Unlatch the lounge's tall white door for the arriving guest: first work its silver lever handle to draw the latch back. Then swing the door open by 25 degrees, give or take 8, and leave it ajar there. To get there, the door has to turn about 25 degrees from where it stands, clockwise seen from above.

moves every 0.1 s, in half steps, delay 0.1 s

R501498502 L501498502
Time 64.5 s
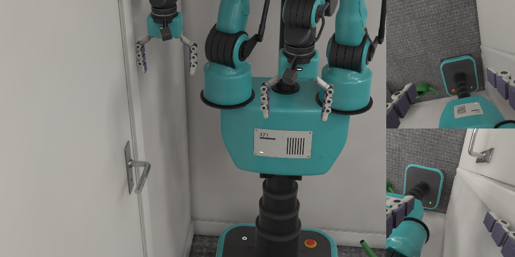C532 R482683620500600500401500515116e542612708 L556682557500600500401500515116e603608652

R502496503 L492502507500500504500
R504496507 L479512512499498510491
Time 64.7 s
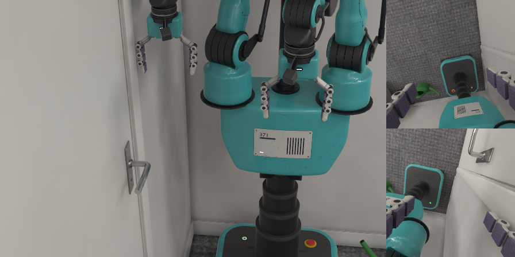C532 R482683620500600500401500515116e541612708 L555682557500600500401500515116e603608652

R505496513 L456528523496496521500
R508498518 L430546535494494534493
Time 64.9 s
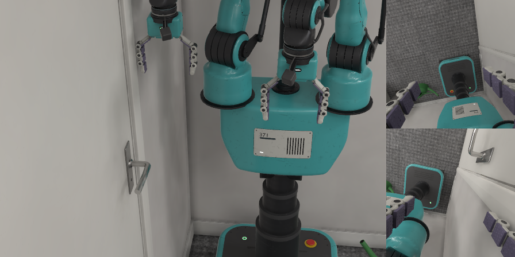C532 R482683620500600500401500515116e542612708 L554683557497600500401497515107e604608652

R510498525 L410558545493492543500
R512498528 L399564549493490548494
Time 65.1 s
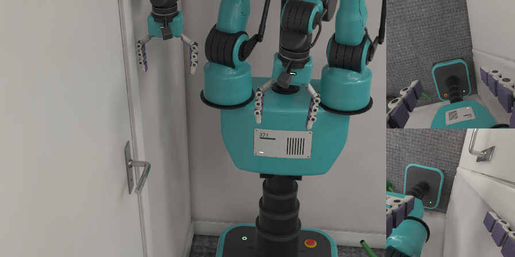C532 R482683622500600500401500515116e543613710 L546689561486599498402486513101e605607655

R512496532 L394566548492490551500
R513498534 L391568547492490551494
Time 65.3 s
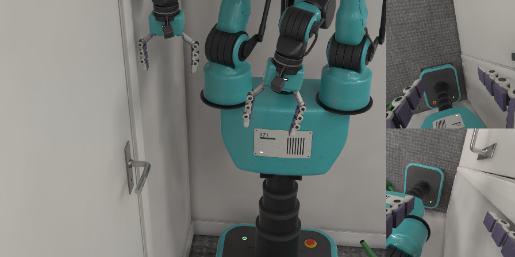C532 R483683623500600500401500515116e544613710 L540693564477597496403477511095e605607656

R514498536 L389568543493490552500
R514498536 L387566544493490552493
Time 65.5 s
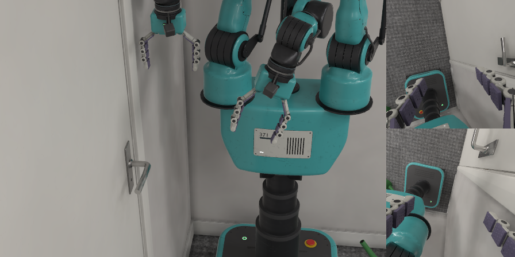C532 R484683626500600500401500515116e545614712 L531698567464593493407465509089e606607658

R513496534 L387566540493490552500
R511498531 L386566538493490552494
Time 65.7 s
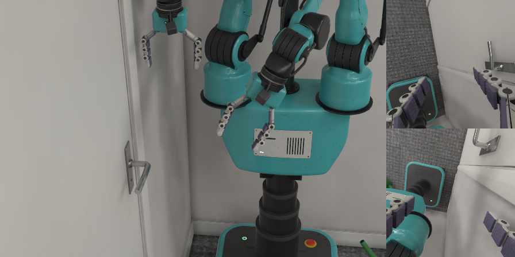C532 R485683628500600500401500515116e547616714 L523704570452587490412452508082e605607658

R509498527 L386566534492490553500
R508498521 L384564530492490553494
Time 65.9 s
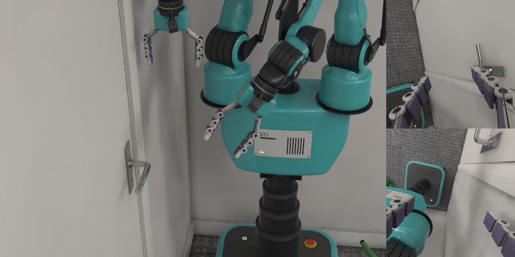C532 R486683631500600500401500515116e550618717 L511711573438577486422438506075e601608653

R506496515 L383562526492492551500
L383562521492492551495
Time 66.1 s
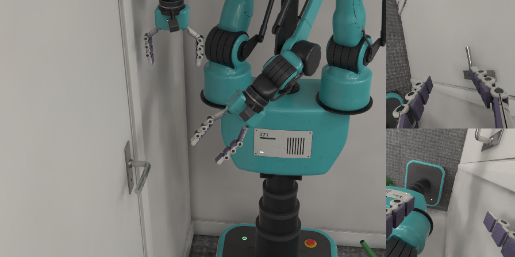C532 R486683632500600500401500515116e551618717 L504715575431570484428430506069e599609651

L380562516493492548500
R502498503 L377562511493492548500
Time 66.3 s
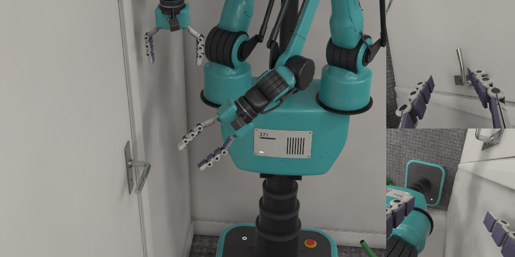C532 R486683633500600500401500515116e551619718 L493721576420557480441420506064e587614640

L376562505493492541500
L376562497495494531500
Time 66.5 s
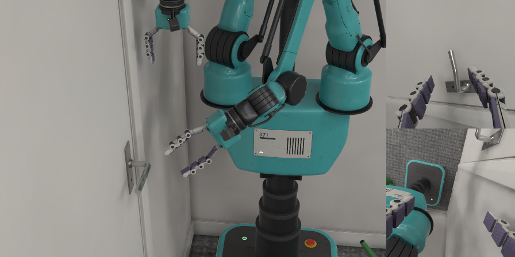C532 R486683633500600500401500515116e551619718 L483726577415547477451413506064e578621633

L385556492498496520500
L402548490499498510497
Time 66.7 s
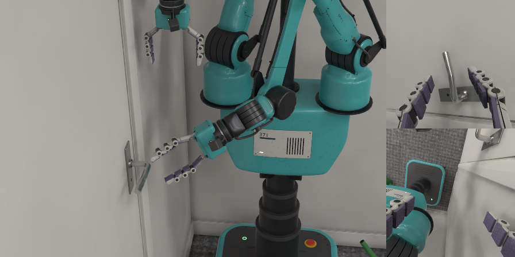C532 R486683633500600500401500515116e551619718 L475730576412542475456411506064e573625631

L425536490
L447524492
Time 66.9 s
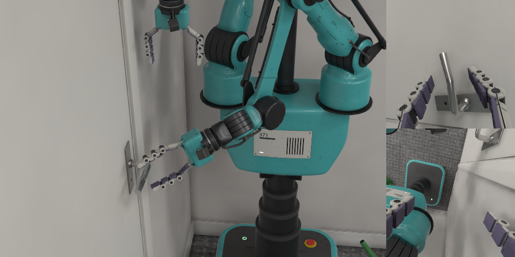C532 R486683633500600500401500515116e551619718 L467734575411539475458409506064e566631628

L469512495
L485504497
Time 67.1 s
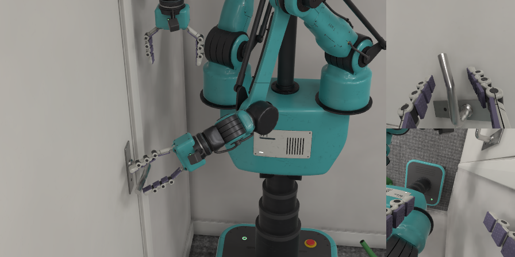C532 R486683633500600500401500515116e551619718 L463736574411539475458409506061e563634626

hold
hold
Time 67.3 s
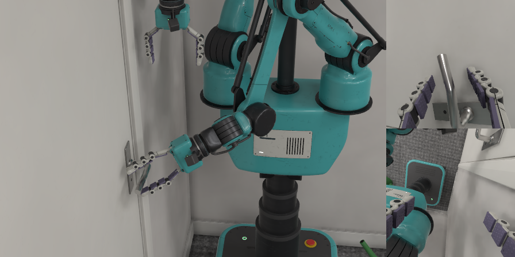C532 R486683633500600500401500515116e551619718 L462736574411539475458409506061e561635626

hold
hold
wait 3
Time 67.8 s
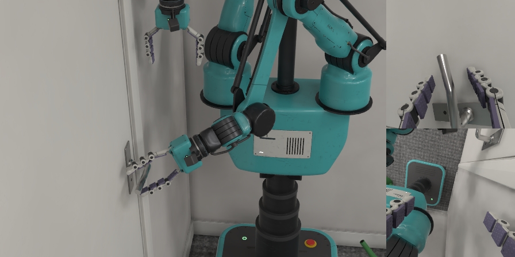C532 R486683633500600500401500515116e551619718 L462736574411539475458409506061e561635626

R504496502 L504494502
R505494504 L504492502
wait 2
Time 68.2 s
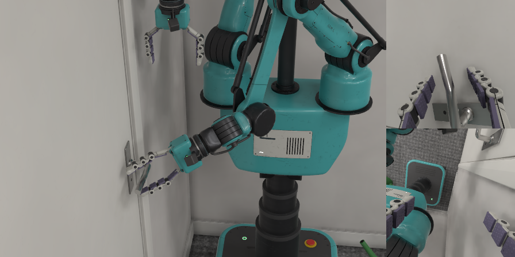C532 R486683633500600500401500515116e551619718 L462736574411539475458409506061e562635626

hold
hold
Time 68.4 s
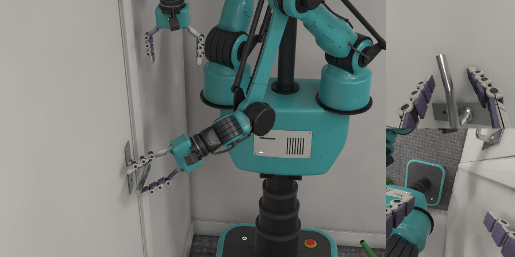C532 R486683633500600500401500515116e551619718 L462736574411539475458409506061e562635626

L502500499500500500479
L503502498500500500460
L503502498500500500460
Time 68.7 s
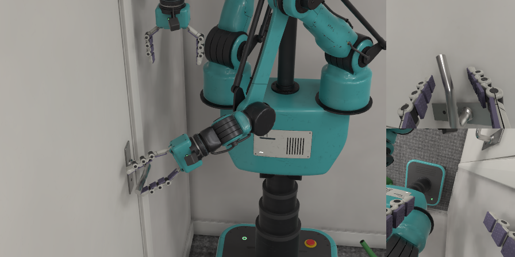C532 R486683633500600500401500515116e551619718 L462736574411539475458409506061e562635626

L502500499500500500460
L503498501500500500478
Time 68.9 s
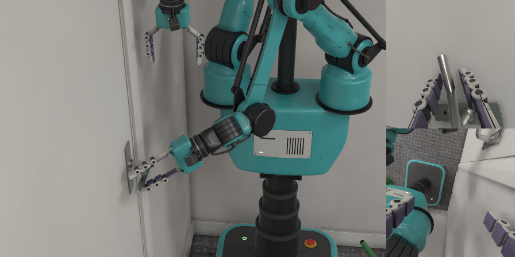C532 R486683633500600500401500515116e551619718 L462736574412539475458409506022e561635626

L500494500
hold
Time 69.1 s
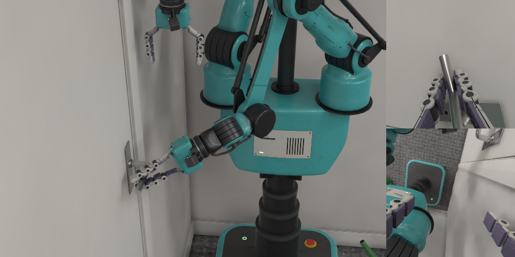C532 R486683633500600500401500515116e552619718 L462737574412540475458410505015e561636626

L500496500
L501500502507502500500
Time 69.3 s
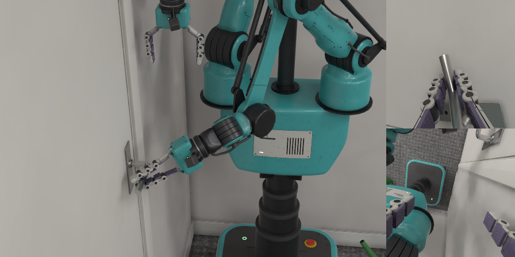C532 R486683633500600500401500515116e552619718 L462737574412540475457410505015e561635626

L501508502518502499500
L500518504530502496500
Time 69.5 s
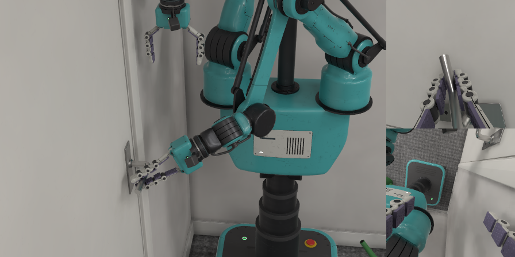C532 R486683633500600500401500515116e552619718 L462737574412540475457410505015e561635626

L501526506541500495500
L501530509547500494500
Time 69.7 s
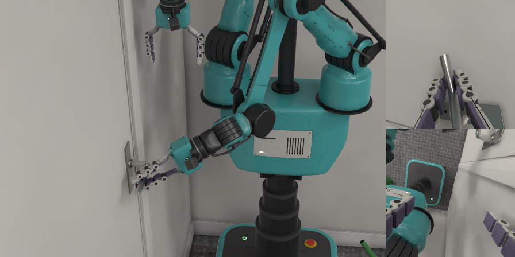C532 R486683633500600500401500515116e551619718 L462739574412543480456410496015e562636625

L502532511550500494500
L502532515552502493500
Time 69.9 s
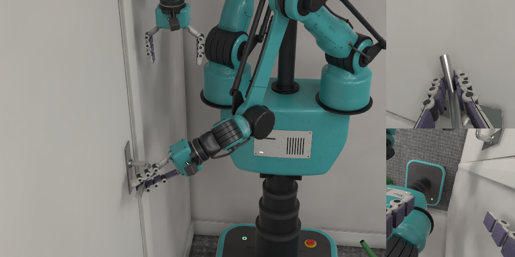C532 R486683633500600500401500515116e551619718 L462740574413546484455411487015e562636624

L503532517552502493500
L502530520552502493500
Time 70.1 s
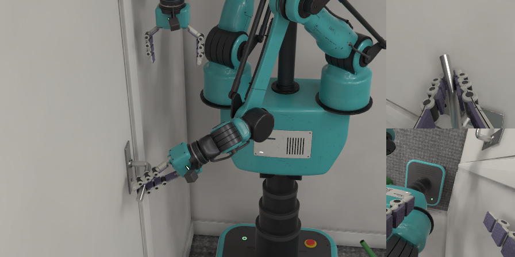C532 R486683633500600500401500515116e552619718 L462743575414550490454415475015e562637623

L503528521550502494500
L502524520541502495500
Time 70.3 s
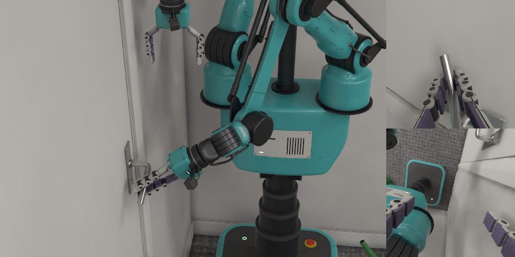C532 R486683633500600500401500515116e552619718 L463745576415553498452420463015e562639621

L504518519532502495500
L511512512520502498500
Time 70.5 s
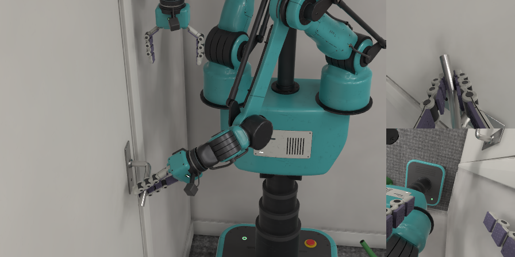C532 R486683633500600500401500515116e552619718 L463747577416554505450427454015e562640619

L524506505511504498500
L548504495503510501500
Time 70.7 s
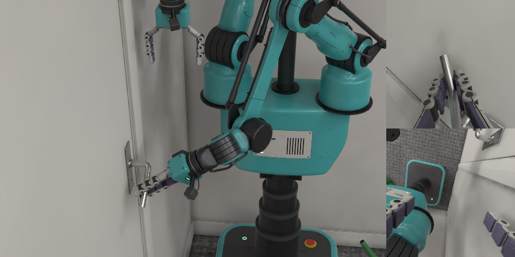C532 R486683633500600500401500515116e552619718 L463748578417554509450431448015e562641618

L575502487498514501500
L602498476495518503500
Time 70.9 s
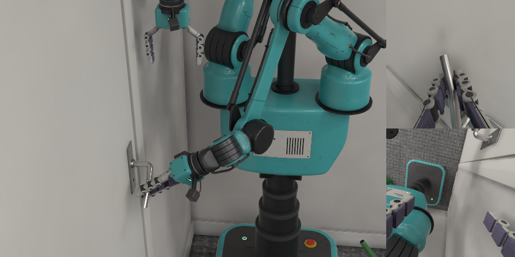C532 R486683633500600500401500515116e552619718 L466749577417554512448432448015e564641616

L619496466489522504500
L624490454478522506500
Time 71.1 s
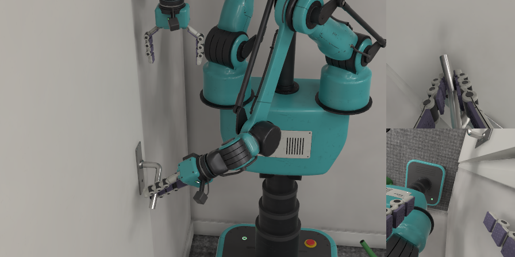C532 R486683633500600500401500515116e552619718 L472748576417554514446432450015e566641615

L621484449467522510500
L608478447460520514500
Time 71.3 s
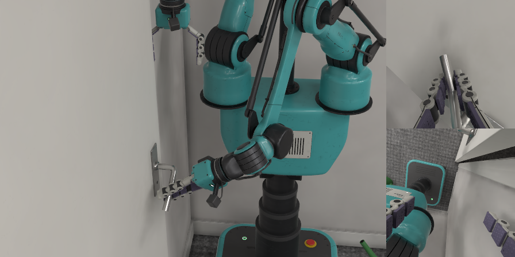C532 R486683633500600500401500515116e552619718 L481748572418554517444429456015e571640612

L597474449456520516500
L588472449453518518500
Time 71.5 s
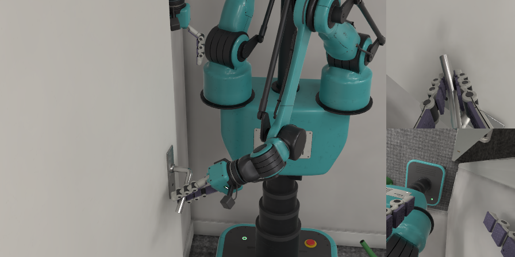C532 R486683633500600500401500515116e552619718 L492746567417553516445423469015e578638609

L582470450453518518500
L582470450452516521500
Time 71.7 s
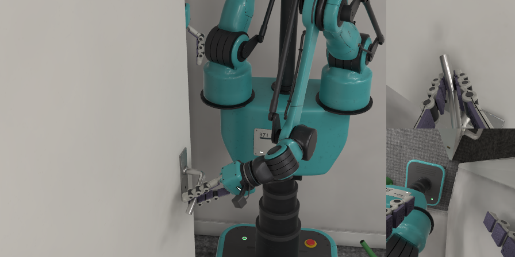C532 R486683633500600500401500515116e552619718 L498744562415551514447417482015e582637608

L584468449453518523500
L590470444455518522500
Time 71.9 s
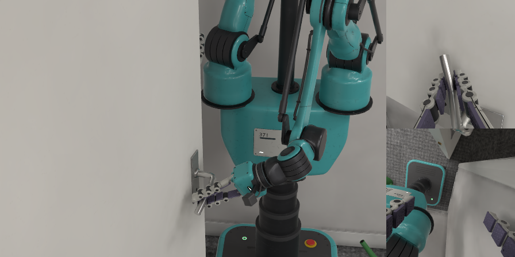C532 R486683633500600500401500515116e552619718 L503742559414549513450414491015e584637607

L595470441457520522500
L592476440467518519500
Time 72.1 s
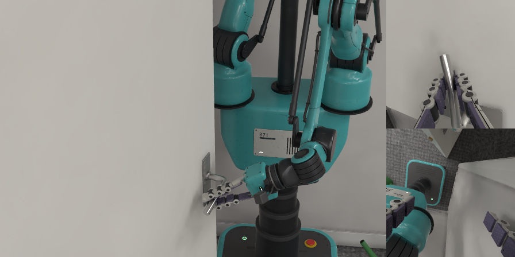C532 R486683633500600500401500515116e552619718 L509740555412545511455411504015e588637606

L584482445476516514500
L566488458484512509500
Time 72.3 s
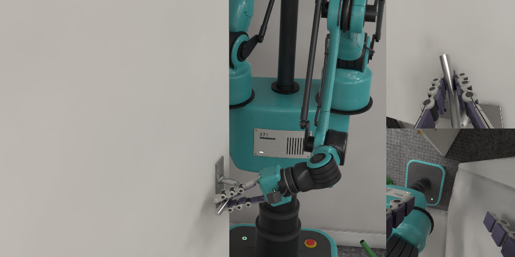C532 R486683633500600500401500515116e552619718 L516738550410542512460410515015e592638603

L545494470491510505500
L524494486
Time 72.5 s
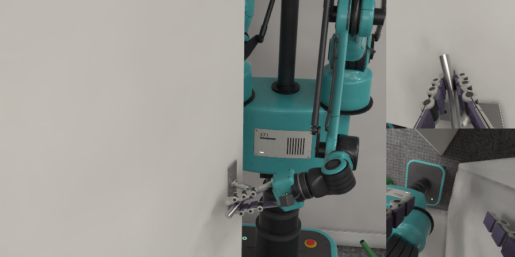C532 R487683633500600500401500515116e552619718 L523737546409540514463409520015e595640601

hold
L503494501
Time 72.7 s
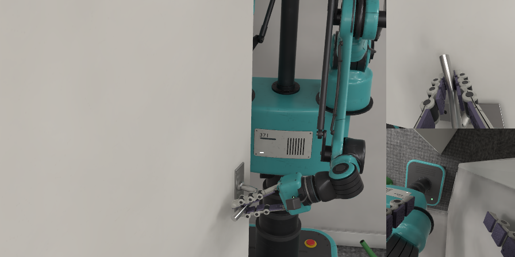C532 R487683633500600500401500515116e552619718 L525737544410540515463409521015e597640600

hold
hold
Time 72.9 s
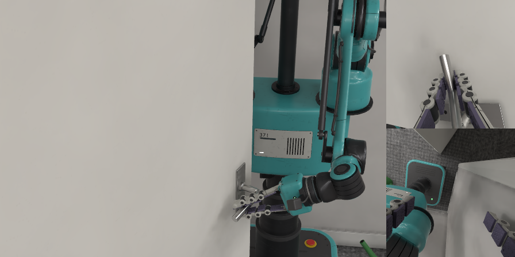C532 R486683633500600500401500515116e552619718 L525737544410540515464409522015e597641600

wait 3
L499492503
hold
hold
L499492503495502503535
hold
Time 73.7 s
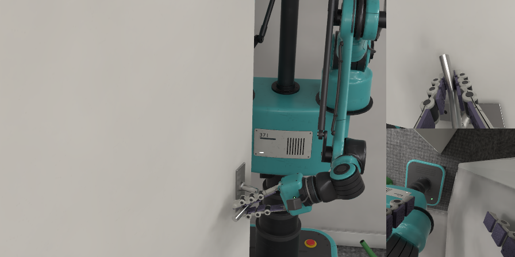C532 R487683633500600500401500515116e552619718 L525737544410540515464409522015e597640600

hold
hold
